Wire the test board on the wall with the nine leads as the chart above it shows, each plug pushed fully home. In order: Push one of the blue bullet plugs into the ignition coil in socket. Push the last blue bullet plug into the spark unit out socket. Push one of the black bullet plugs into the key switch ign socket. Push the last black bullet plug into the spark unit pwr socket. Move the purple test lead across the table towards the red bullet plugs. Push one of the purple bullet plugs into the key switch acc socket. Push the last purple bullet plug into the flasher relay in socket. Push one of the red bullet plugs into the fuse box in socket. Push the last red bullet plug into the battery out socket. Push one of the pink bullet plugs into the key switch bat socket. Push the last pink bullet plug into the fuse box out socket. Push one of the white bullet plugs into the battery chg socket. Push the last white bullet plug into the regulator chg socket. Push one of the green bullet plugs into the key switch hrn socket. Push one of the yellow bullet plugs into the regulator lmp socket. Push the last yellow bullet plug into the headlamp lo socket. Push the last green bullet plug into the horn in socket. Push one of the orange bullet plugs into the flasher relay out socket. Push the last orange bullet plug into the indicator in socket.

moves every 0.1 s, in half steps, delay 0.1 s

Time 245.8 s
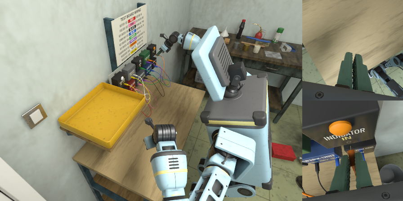C542 R513677585445580526544500590010e611642533 L503682367482590540592500539003e527659274

R484500508501500502500
R483500511502500503500
R480500513503500505500
R474500514504500507500
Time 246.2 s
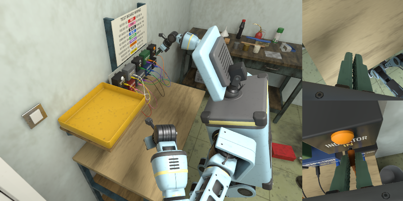C542 R511677586445580526543501590010e606643532 L503682367482590541592500539003e527659274

R472500515504502507500
R476500515
R479500516
R486500511505500504500
